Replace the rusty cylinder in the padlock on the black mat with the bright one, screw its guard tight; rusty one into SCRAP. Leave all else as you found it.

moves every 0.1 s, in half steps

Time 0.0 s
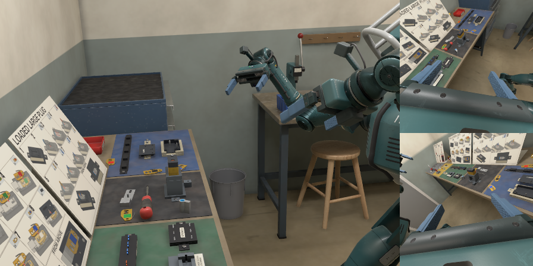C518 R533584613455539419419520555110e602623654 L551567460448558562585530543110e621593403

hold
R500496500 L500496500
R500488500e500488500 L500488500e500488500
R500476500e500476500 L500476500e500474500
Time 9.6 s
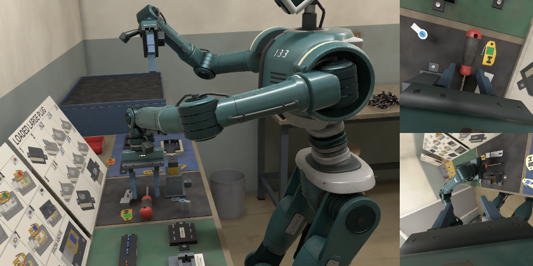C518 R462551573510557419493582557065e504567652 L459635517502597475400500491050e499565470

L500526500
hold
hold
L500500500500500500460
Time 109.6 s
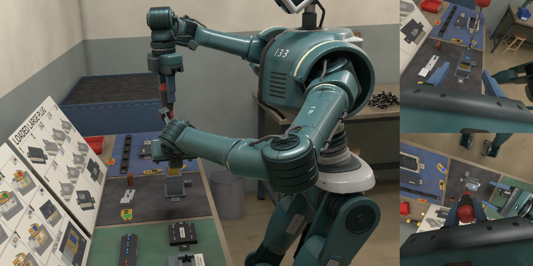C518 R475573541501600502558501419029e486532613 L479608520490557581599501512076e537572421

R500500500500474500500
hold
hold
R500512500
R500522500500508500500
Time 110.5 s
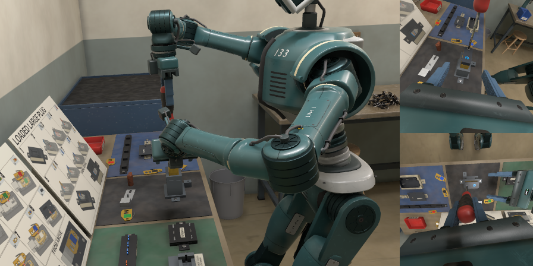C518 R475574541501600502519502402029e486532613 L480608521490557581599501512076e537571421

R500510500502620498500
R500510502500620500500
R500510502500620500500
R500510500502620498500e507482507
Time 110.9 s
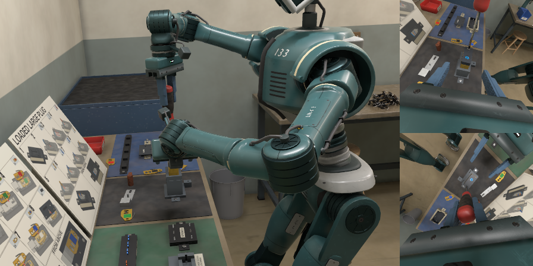C518 R475574541502600500446501416029e487528615 L480608520490557581599501512076e537572421

R500510500502622498500e509478504
R502510500502618498500e509480506
R502508500502618500500
R502508500502620498500
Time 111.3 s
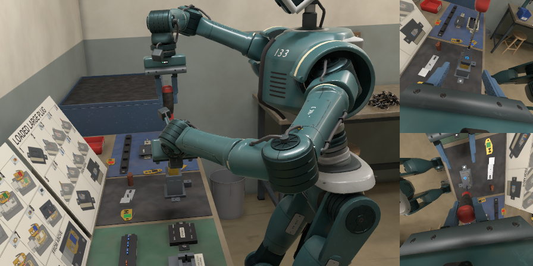C518 R475574541502600498401501487029e490523616 L480608521490557581599501512076e537572421

R500508500500620498500
R500508500500620498500
R500508500502620498500e512474498
R502508498502618500500e513470495
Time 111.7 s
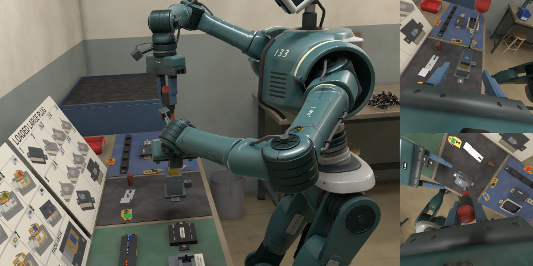C518 R475574541500600497434502575029e492518616 L480608521490557581599501512076e537572421

R502508498502620500500e515470493
R500508500502618500500e515472491
R500508500500620498500e515472491
R500508500500622498500e516470489
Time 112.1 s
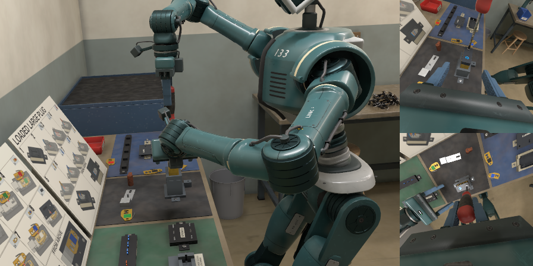C518 R475574541498600499514502599029e495512614 L480608520490557581599501512076e537572421

R500510500502622500500
R500508498502612500500
R500508500502570500500
R500508500500528498500
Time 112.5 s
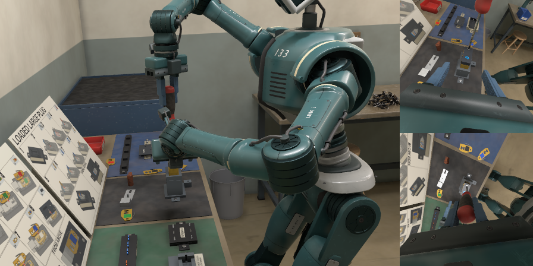C518 R475574541498600500577502564029e499506611 L480608520490557581599501512076e537572421

hold
hold
R500498500
R500488500500492500500
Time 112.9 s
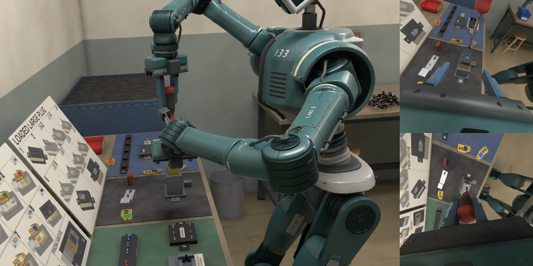C518 R475574541498600500579502562029e499506612 L480608520490557581599501512076e537572421

R500486500500452500500
R502492500498408500500
R500498500498388500500
R500500500498384500500e484528511
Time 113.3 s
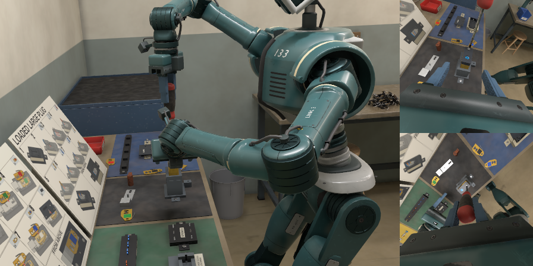C518 R475573541498600499543502590029e496510614 L480608520490557581599501512076e537572421

R500500500498384500500
R500500500498382500500
R500500500498384500500
R500500500498382500500e486526503
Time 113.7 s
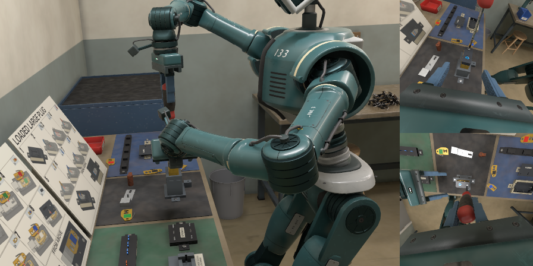C518 R475573541500600497450502587029e493517616 L479608520490557581599501512076e537572421

R500500500498382500500
R500500500498384500500
R498500502498382500500
R500500502498380500500e491520498
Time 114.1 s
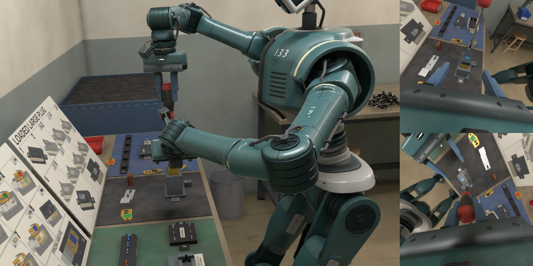C518 R475573541502600497402502518029e490523616 L479608520490557581599501512076e537572421

R500500500498382502500
R500500498498382502500
R500500500500382500500
R500500500500382500500
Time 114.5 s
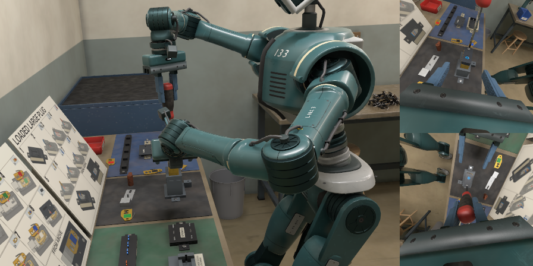C518 R475573541503600499423502436029e488527615 L480608520490557581599501512076e537572421

R500500498498384500500e495512493
R500500498498384500500
R500500500500382500500
R500500500500382500500
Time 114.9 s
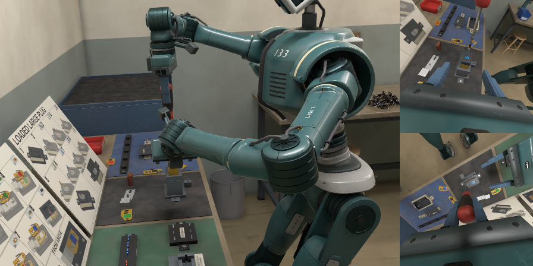C518 R475573541502600501488501401029e486531613 L480608520490557581599501512076e537572421

R500500500498382500500e497506496
R500500500498390500500e504486501
R500500500500430500500
R500500500500474500500
